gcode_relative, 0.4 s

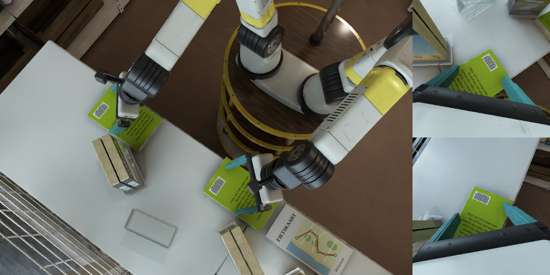R 586 -336 44, 29 -40 -87, -80 -59 0, 110. L 573 62 44, 36 -34 -87, -69 -72 0, 110. Camera 680 49 939, -19 -14 -97, -57 82 -1

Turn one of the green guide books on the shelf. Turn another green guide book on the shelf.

T1 G91 G1 X-7.9 Y-3.3 Z-13.6 A0.0 B-0.2 C6.3 S110.0
T2 G91 G1 X-4.0 Y-3.9 Z-13.7 A-0.1 B0.0 C5.2 S109.7
